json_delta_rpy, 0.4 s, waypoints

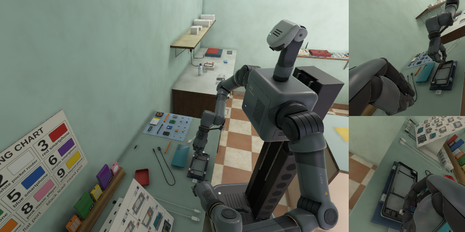R 353 -42 854, -1 -1 -100, 58 82 -1, 0, tips 17 36 108, 24 53 109, 6 45 63, -14 42 57. L 408 284 981, 8 -43 -90, -34 84 -43, 0, tips 16 -41 123, 24 -52 125, 6 -51 124, -13 -52 121. Base. Camera 530 687 1687, -3 -80 -60, -100 6 -3

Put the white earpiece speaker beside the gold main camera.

{"right": {"position": {"x": 0.3, "y": -3.0, "z": -8.3}, "rotation": {"roll": -0.8, "pitch": -0.1, "yaw": 2.5}, "thumb": {"thumb_x": 1.1, "thumb_y": 6.7, "thumb_z": -3.1}, "index": {"index_x": -1.0, "index_y": -6.0, "index_z": -3.6}, "middle": {"middle_x": 0.0, "middle_y": 0.0, "middle_z": -0.1}, "ring": {"ring_x": 0.1, "ring_y": 0.0, "ring_z": -0.1}}, "left": {"position": {"x": 0.2, "y": -0.1, "z": 0.0}, "thumb": {"thumb_x": 0.3, "thumb_y": -3.0, "thumb_z": -0.5}, "index": {"index_x": 0.0, "index_y": 2.0, "index_z": -0.6}, "middle": {"middle_x": 0.0, "middle_y": 0.8, "middle_z": -0.4}, "ring": {"ring_x": -0.5, "ring_y": -0.2, "ring_z": 0.0}}, "base": {"forward": -0.1, "left": 0.0, "turn_left": 0.0}}
